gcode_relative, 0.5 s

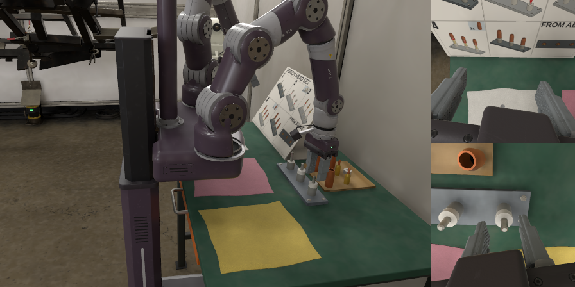R 377 -111 906, 0 0 -100, 25 -97 0, 42. L 295 366 1077, 47 3 -88, -12 -99 -9, 94. Base. Camera -97 -981 1414, 17 90 -41, 99 -16 4

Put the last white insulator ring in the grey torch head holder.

T1 G91 G1 X70.4 Y46.5 Z18.4 A-0.4 B-0.1 C-6.6 S41.5
T2 G91 G1 X0.1 Y0.1 Z-0.1
